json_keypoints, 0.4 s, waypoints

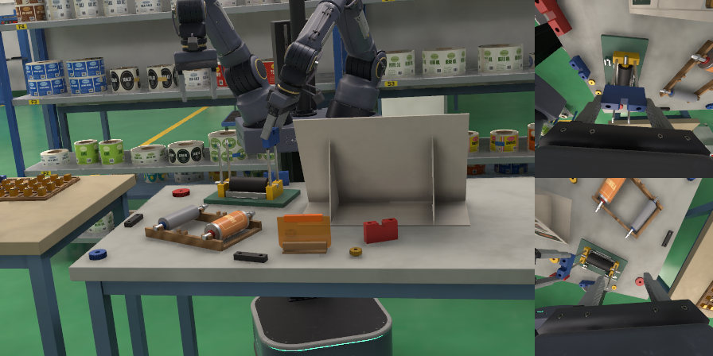R 428 -375 322, 0 0 -100, 1 -100 0, 70. L 426 -186 204, -24 -38 -89, 84 -54 0, 75. Base. Camera 2252 -457 565, -96 13 -26, 15 98 -8
{"right": {"points": [428.1, -374.4, 442.1, 427.6, -329.9, 321.9, 428.1, -419.4, 322.2]}, "left": {"points": [455.0, -141.0, 311.0, 466.3, -212.0, 203.7, 386.1, -160.6, 203.6]}, "base": [0.0, 0.0, 0.000]}

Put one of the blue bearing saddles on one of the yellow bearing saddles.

{"right": {"points": [428.1, -374.4, 442.0, 427.6, -330.0, 321.9, 428.1, -419.6, 322.2]}, "left": {"points": [456.1, -141.3, 249.5, 463.2, -209.7, 142.3, 391.3, -163.6, 142.1]}, "base": [0.1, 0.1, 0.000]}
